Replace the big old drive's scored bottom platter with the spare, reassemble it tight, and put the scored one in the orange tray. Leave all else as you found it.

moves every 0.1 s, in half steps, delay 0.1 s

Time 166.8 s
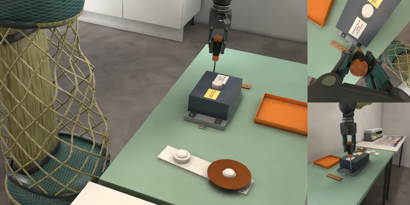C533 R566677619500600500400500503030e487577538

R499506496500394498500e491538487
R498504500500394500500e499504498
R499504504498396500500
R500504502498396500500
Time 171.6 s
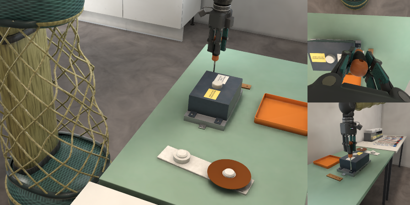C533 R566677618500600500555500584030e485587535

R500504502500396500500e500502500
R500504500500396500500e500500500
R500504500500398500500e500502500
R500504502500398500500e500502500
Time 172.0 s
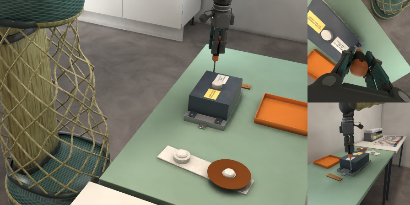C533 R566677619500600500481500598030e485587536

R500504502498396500500e502502500
R500504502498394500500e500502500
R500504500500396500500e500504500
R500504500500396500500e500504500
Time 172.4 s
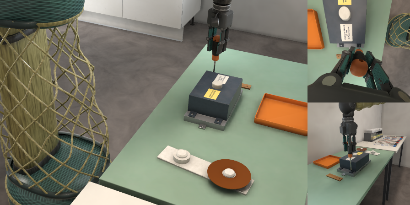C533 R566677619500600499418501557030e485587536

R498504501500396500500e499500498
R498504501500396500500e497504497
R498504501500396500500
R500504500500398500500e500500498
